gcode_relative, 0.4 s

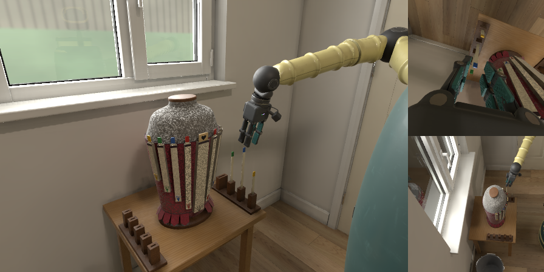R 647 -151 295, 25 0 -97, -2 100 0, 30. Base. Camera 56 496 627, 75 -56 -35, -60 -80 0

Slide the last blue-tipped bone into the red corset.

G91 G1 X-0.3 Y-0.4 Z-38.5 A0.0 B0.0 C0.0 S24.6
